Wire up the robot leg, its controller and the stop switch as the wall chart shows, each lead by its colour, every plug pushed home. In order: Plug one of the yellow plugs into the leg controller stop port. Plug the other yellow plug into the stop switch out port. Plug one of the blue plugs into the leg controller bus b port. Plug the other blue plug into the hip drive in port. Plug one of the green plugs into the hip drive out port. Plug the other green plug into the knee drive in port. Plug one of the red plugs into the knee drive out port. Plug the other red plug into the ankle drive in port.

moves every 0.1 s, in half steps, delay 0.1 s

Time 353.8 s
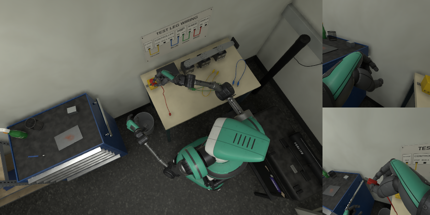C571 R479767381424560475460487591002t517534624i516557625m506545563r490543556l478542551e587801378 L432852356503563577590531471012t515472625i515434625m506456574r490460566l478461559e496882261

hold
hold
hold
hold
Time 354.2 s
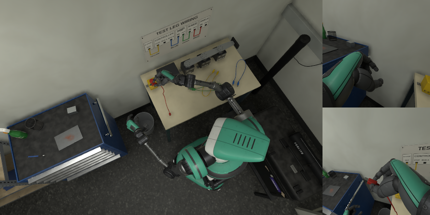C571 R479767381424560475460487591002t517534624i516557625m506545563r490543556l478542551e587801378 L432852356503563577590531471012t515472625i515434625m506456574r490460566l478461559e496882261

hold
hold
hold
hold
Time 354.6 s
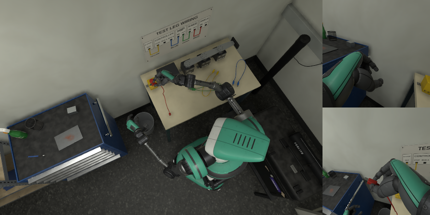C571 R479767381424560475460487591002t517534624i516557625m506545563r490543556l478542551e587801378 L432852356503563577590531471012t515472625i515434625m506456574r490460566l478461559e496882261

hold
hold
hold
hold
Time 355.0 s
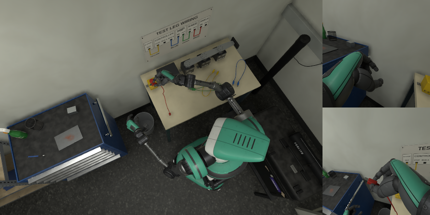C571 R479767381424560475460487591002t517534624i516557625m506545563r490543556l478542551e587801378 L432852356503563577590531471012t515472625i515434625m506456574r490460566l478461559e496882261

hold
hold
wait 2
R525506492501494498500
R550514486503490497500e540522527
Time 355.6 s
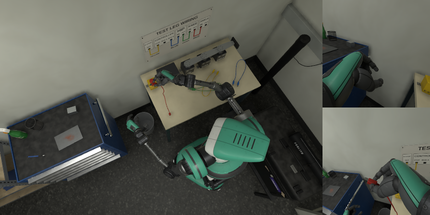C571 R479767381424560475460487591002t517534624i516557625m506545563r490543556l478542551e587801378 L432852356503563577590531471012t515472625i515434625m506456574r490460566l478461559e496882261

R570520485503486497500t501513497i502488496e556524536
R578524483503486495500t501515495i502485494e571518536
R584530481502486493500t502518494i503483493
R588536480502488493500t502520493i504480492
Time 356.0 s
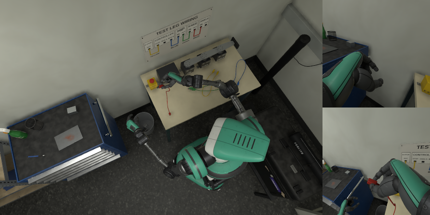C571 R491771378427562471453486587002t517534624i516557625m506545563r490543556l478542551e597806384 L432852356503563577590531471012t515472625i515434625m506456574r490460566l478461559e497882261

R591542484502488493500t502522491i504478490
R592546488502486493500t502524490i501475488
R593554494504486491500t505524490
R592560498504486491500t507524490
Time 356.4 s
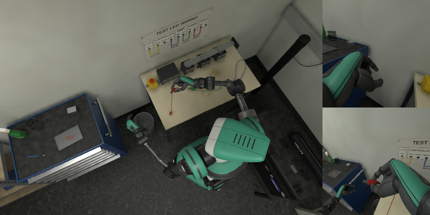C571 R509779375432566467446486583001t514535624i518556626m506545563r490543556l478542551e612815389 L432852356503563577590531471012t515472625i515434625m506456574r490460566l478461559e497882261

R587568503504486491500i504476489
R582574509506488492500
R576578516506488492500
R569580520506490490500
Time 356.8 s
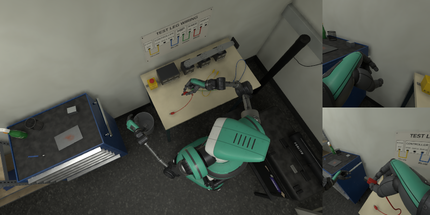C571 R527793375438570464439486578001t519535624i516556625m506545563r490543556l478542551e629826390 L432852356503563577590531471012t515472625i515434625m506456574r490460566l478461559e497882261

R560584526506492490500t501523490
R548586529506494492500e571552470
R537588534506498492500t499520492i504479490
R526588537504500493500t498513496i502486495
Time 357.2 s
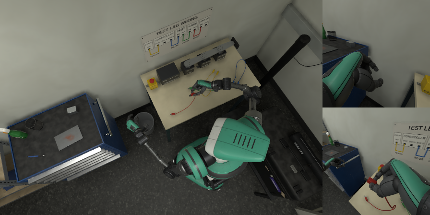C571 R540810381444575465434486574001t520535624i516557625m506545563r490543556l478542551e646837385 L432852356503563577590531471012t515472625i515434625m506456574r490460566l478461559e497882261

R512586540504502493500t498510497i502489496
R501588539506502492500t499511496i502488495
R488590534507504494500t500515495i502485494
R477590530505504495500t501517494i503483493
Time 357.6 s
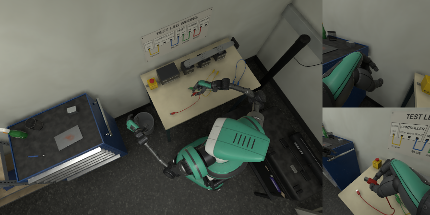C571 R543828389448579468434486573002t518534624i516557625m506545563r490543556l478542551e654844379 L432852356503563577590531471012t515472625i515434625m506456574r490460566l478461559e496883261

R464590523505506495500t501520493i504481492
R454592515505508495500t501522492i504478491
R444592508505512495500t502524490i502475488
R438592501505514495500
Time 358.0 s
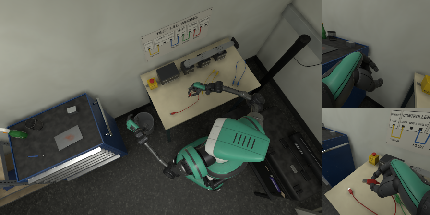C571 R536847394450582472436486575000t516535624i522556626m506545563r490543556l478542551e652851377 L432852356503563577590531471012t515472625i515434625m506456574r490460566l478461559e496883261

R430588492505516495500t506523491
R427588487505518495500t506524490i504476488
R426584483503518497500
R428582483503516497500
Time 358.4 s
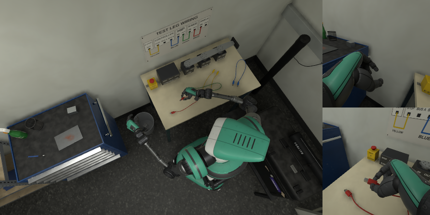C571 R523866394450584480443487581001t517534624i516556625m506545563r490543556l478542551e641860375 L432852356503563577590531471012t515472625i515434625m506456574r490460566l478461559e496883261

R432578482503514497500e437534476
R436572481501514498500e441530477
R444566481502512500500e451526475
R453562483
